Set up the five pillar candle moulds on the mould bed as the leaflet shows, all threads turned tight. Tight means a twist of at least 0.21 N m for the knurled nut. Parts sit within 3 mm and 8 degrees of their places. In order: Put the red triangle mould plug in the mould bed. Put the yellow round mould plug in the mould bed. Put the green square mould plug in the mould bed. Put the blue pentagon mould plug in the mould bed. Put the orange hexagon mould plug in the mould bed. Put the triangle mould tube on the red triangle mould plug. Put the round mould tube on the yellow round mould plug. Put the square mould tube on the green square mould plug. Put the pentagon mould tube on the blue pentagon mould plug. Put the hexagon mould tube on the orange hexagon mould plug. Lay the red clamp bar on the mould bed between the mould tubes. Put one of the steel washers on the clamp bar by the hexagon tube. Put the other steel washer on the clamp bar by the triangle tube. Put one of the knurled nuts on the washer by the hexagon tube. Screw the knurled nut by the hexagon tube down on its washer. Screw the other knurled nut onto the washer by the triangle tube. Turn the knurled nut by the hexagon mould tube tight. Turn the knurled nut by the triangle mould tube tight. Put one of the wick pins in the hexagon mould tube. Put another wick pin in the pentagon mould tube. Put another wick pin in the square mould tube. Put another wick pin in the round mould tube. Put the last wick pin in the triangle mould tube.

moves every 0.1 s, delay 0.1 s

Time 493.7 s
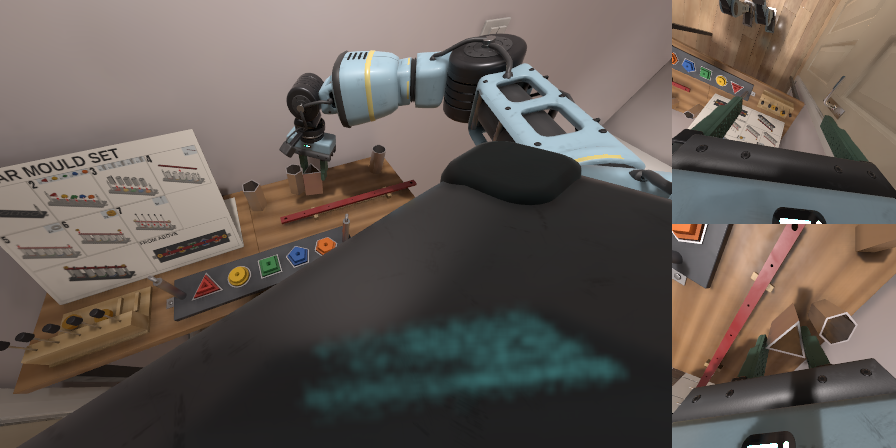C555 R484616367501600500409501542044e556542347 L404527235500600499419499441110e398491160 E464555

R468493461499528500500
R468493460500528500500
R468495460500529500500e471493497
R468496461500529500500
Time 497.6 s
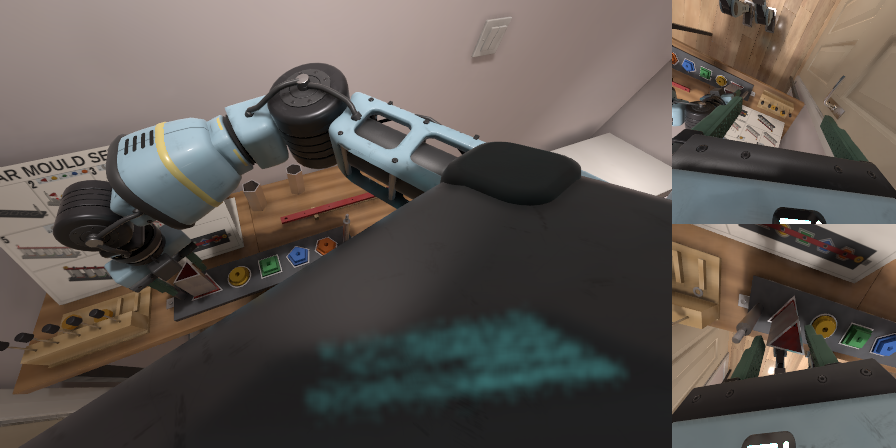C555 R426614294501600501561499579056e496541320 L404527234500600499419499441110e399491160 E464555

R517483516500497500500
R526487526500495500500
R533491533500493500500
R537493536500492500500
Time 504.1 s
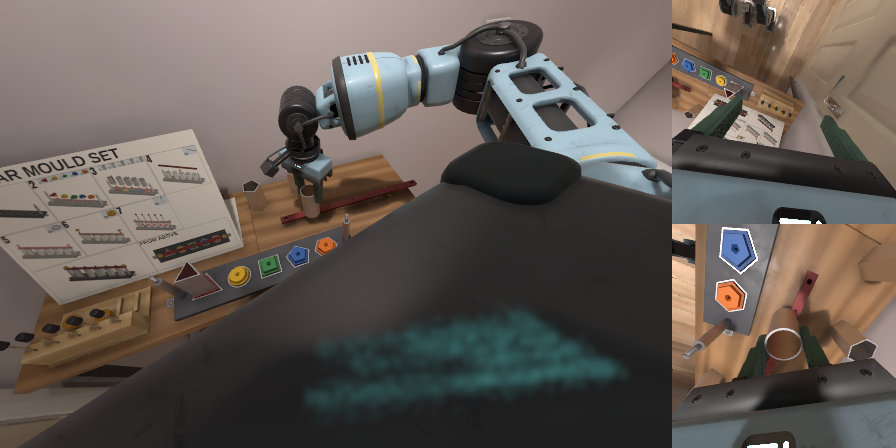C555 R482613343501600500414501550044e555539347 L404527234500600499419499441110e398491160 E464555

R464498461500482501500e461499496
R464499461500483500500
R464499461500483500500
R464500461500483500500
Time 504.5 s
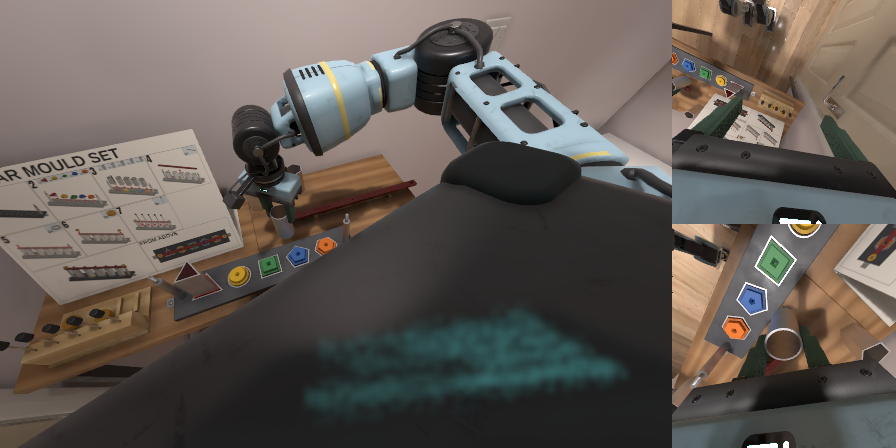C555 R466612326501600500403501525044e536539344 L404527235500600499419499441110e398491160 E464555

R464500462500483500500
R464501462499482500500
R468501466499484501500
R475502474500488501500
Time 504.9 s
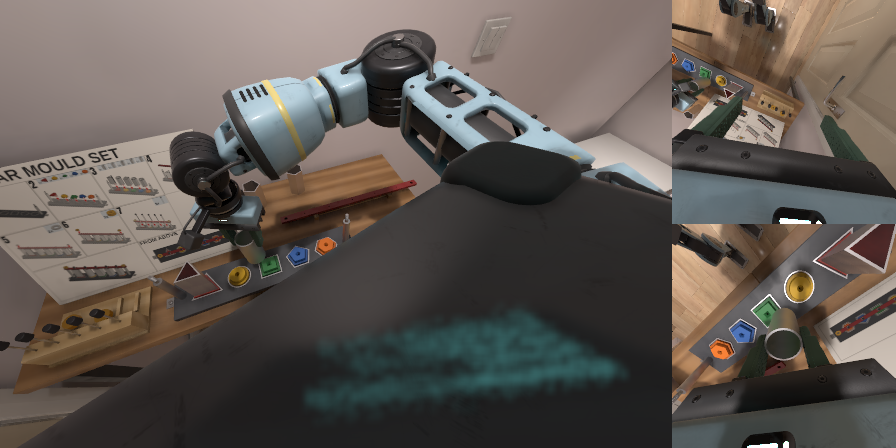C555 R451613309501600499400501498044e518541337 L404527235500600499419499441110e399491160 E464555

R484504483500492500500
R492506491500496500500
R497506497
hold
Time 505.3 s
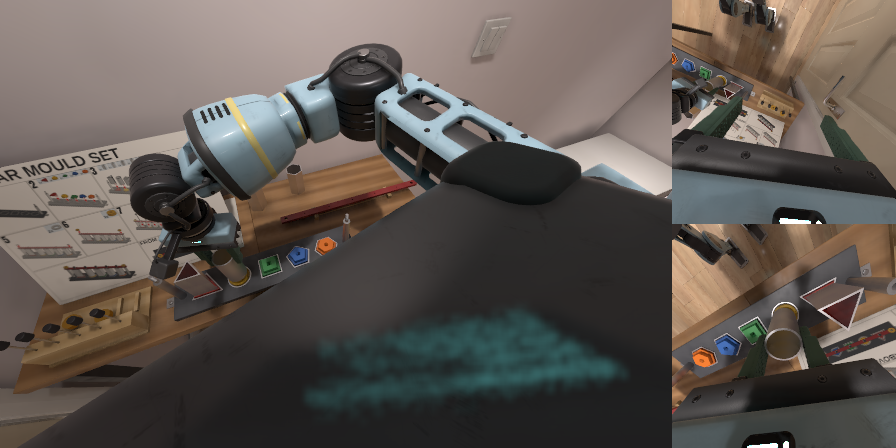C555 R444615302501600500401501488044e512543334 L404527235500600499419499441110e399491160 E464555

R500501500
R500500500
hold
R500502500
R500505501e499499500
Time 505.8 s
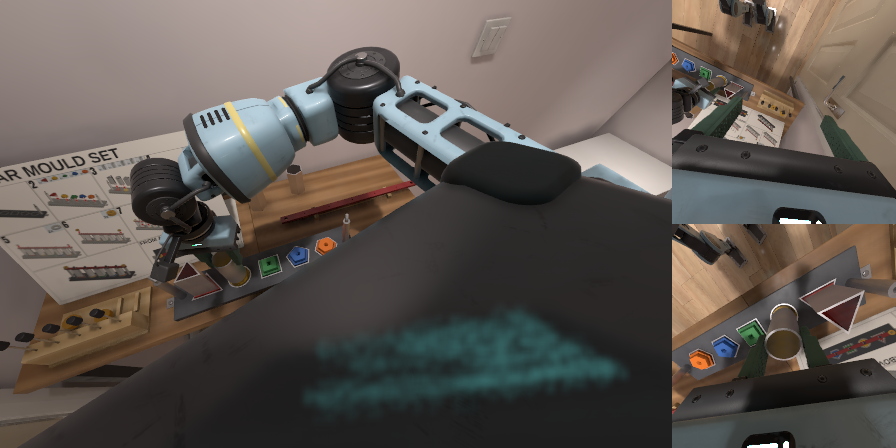C555 R444615302501600500401501488044e512543334 L404527235500600499419499441110e398491160 E464555

R499508501
R499508500
R500506499
hold
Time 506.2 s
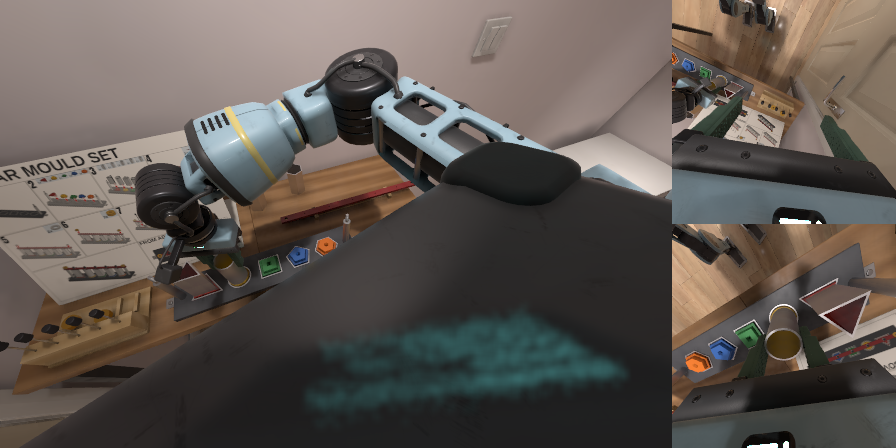C555 R444618302501600500401501488044e512544333 L404527234500600499419499441110e399491160 E464555

hold
R500502500500500500510
R500502500500500500509
hold
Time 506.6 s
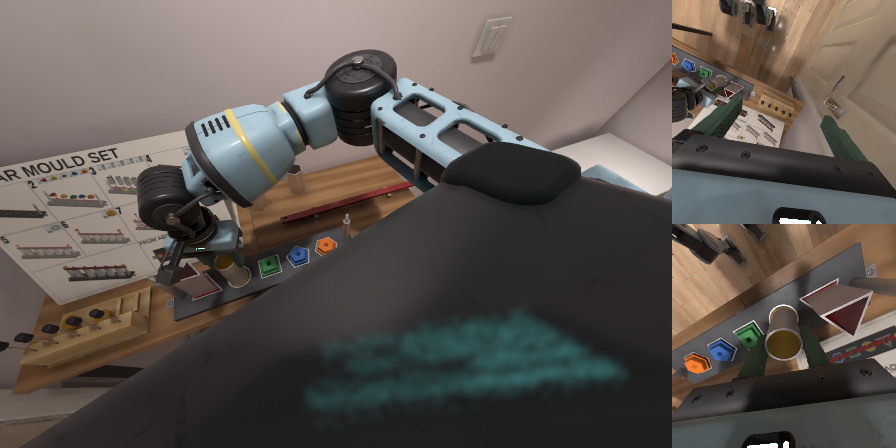C555 R444619302501600500401501488054e512544333 L404527234500600499419499441110e399491160 E464555

hold
R500494500
R500483500
R504477501
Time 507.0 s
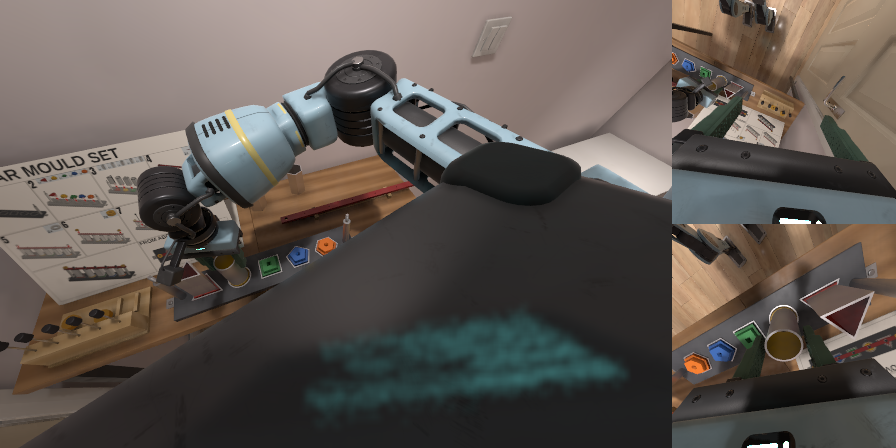C555 R444617302501600500401501488053e512542333 L404527234500600499419499441110e399491160 E464555

R512479504500501500500
R524484508500502500500
R536486512500502500500
R545488515500503500500
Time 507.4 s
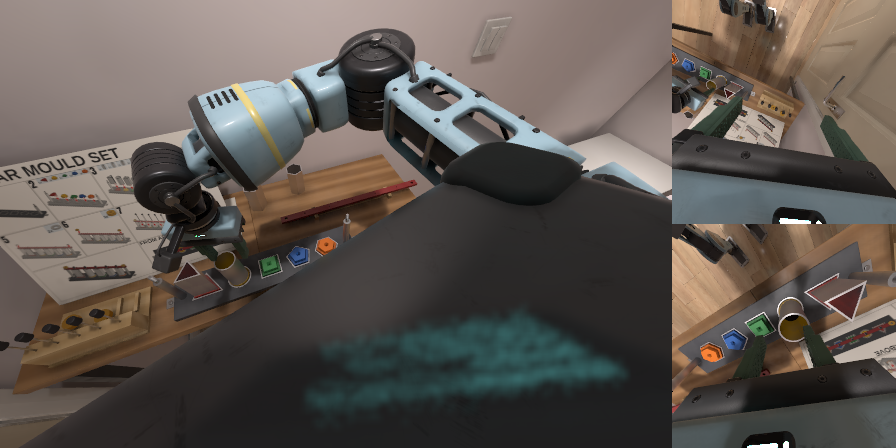C555 R452608305501600500401501490053e522537339 L404527234500600499419500441110e399491160 E464555

R549490517500504500500
R549493517499504499500e550492514
R549495517500503499500e551492510
R550496517500503500500e554495507
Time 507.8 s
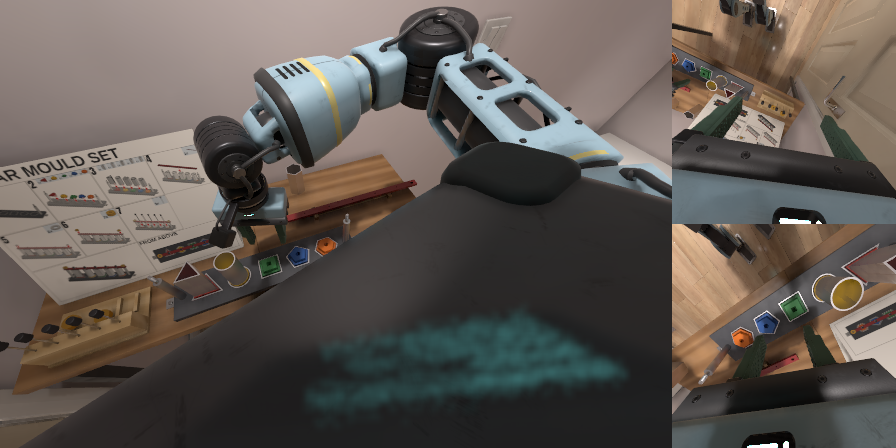C555 R473604312500600500400500495053e544534345 L404527234500600499419500441110e398491160 E464555

R551496517500504500500
R550497516500504499500
R550498517500503499500
R550499517500503499500
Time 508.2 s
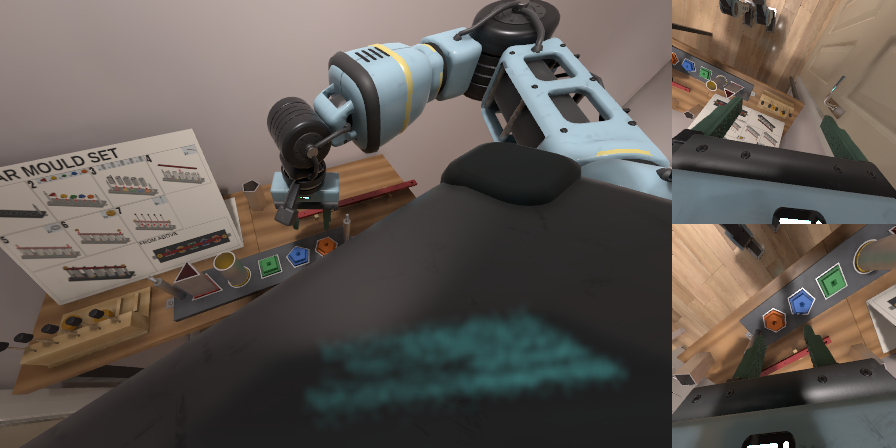C555 R495603320500600500400500501053e570534345 L404527234500600499419500441110e399491160 E464555

R550499517500504499500e559504486
R550500517500504499500e558505481
R551501517500503500500e556508475
R550503516500503500500
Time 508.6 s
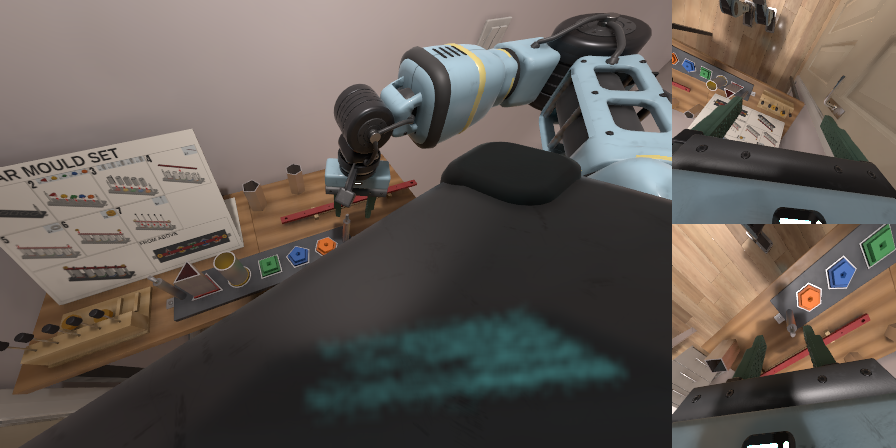C555 R518603327500600499400500506053e597537337 L404527234500600499419500441110e398491160 E464555

R550504516500504499500
R550505517500504499500
R549507517500503499500
R547510516500503500500
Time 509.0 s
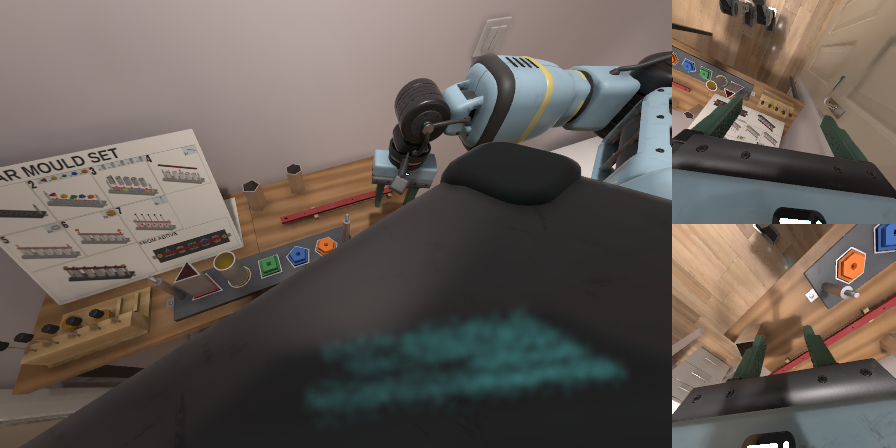C555 R540604335500600499401500511053e618544321 L404527234500600499419500441110e399491160 E464555

R542513514500503500500
R532516511500503499500
R518518506
R507514503
